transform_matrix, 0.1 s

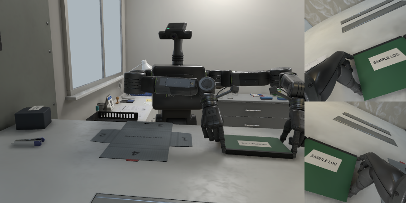R 559 95 13, 6 27 -96, 96 -29 -2, 68, tips 6 -13 122, 18 106 124, 5 33 86, -9 31 82, -19 32 77. L 601 309 13, -5 -29 -96, -99 11 2, 67, tips 7 12 122, 18 -106 124, 6 -33 87, -9 -30 82, -19 -32 77. Camera 1375 -188 346, -98 3 -21, 3 100 0
right matrix: 0.280 0.958 0.064 0.559 0.918 -0.286 0.274 0.095 0.281 -0.018 -0.960 0.013; gripper: 0.068; thumb: 0.006 -0.013 0.122; index: 0.018 0.106 0.124; middle: 0.005 0.033 0.086; ring: -0.009 0.031 0.082; little: -0.019 0.032 0.077
left matrix: -0.097 -0.994 -0.052 0.601 -0.951 0.108 -0.290 0.309 0.293 0.022 -0.956 0.013; gripper: 0.067; thumb: 0.007 0.012 0.122; index: 0.018 -0.106 0.124; middle: 0.006 -0.033 0.087; ring: -0.009 -0.030 0.082; little: -0.019 -0.032 0.077

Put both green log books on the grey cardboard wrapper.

right matrix: 0.278 0.958 0.070 0.558 0.916 -0.286 0.282 0.101 0.290 -0.015 -0.957 0.030; gripper: 0.067; thumb: 0.016 -0.012 0.123; index: 0.020 0.107 0.124; ring: -0.009 0.030 0.083; little: -0.017 0.032 0.077
left matrix: -0.100 -0.994 -0.048 0.600 -0.948 0.110 -0.297 0.302 0.301 0.016 -0.954 0.029; thumb: 0.018 0.013 0.123; index: 0.021 -0.107 0.124; little: -0.018 -0.033 0.076
